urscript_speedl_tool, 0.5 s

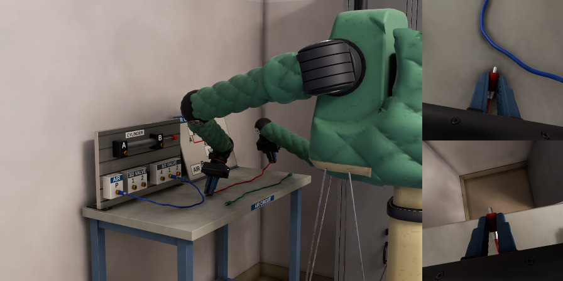R 307 523 2660, 26 87 42, 85 0 -53, 13. L -10 559 2168, -29 87 -40, -81 0 59, 13. Base. Camera 1381, 0 16 99, 100 0 0

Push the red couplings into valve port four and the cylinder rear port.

speedl(in_tool([0.000, 0.000, 0.000, 0.00, 0.00, 0.00]), a=5) # right
rq_move(254) # right
speedl(in_tool([0.020, 0.000, -0.080, 0.00, 0.00, 0.00]), a=5) # left
rq_move(255) # left
set_base([0.000, 0.000, 0.000])
